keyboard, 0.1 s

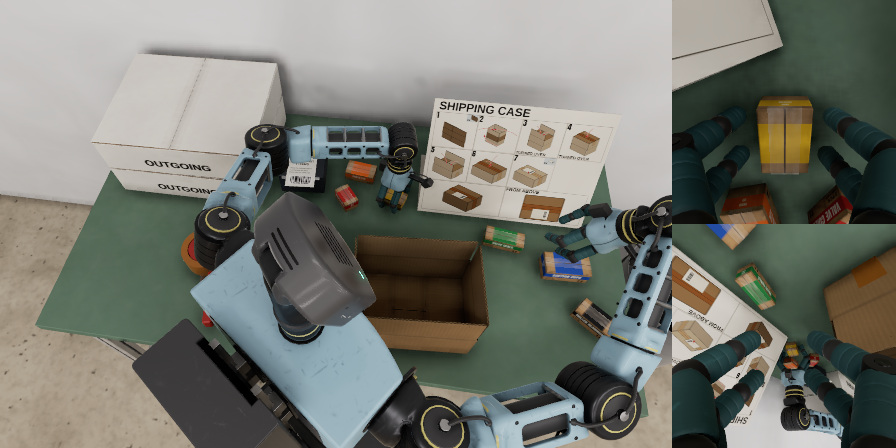R 433 817 447, -38 85 36, -69 0 -72, 35, tips 19 -26 131, 19 26 131, -19 25 131, -19 -25 131. L 131 1038 693, 0 100 0, -50 0 -87, 59, tips 19 38 131, 19 -37 131, -19 -38 131, -19 38 131. Base. Camera 1062, -2 86 51, 100 2 0

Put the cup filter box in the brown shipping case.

R> x1 L> x4 thumb 0 -6 0 index 0 6 0 middle 0 6 0 ring 0 -6 0
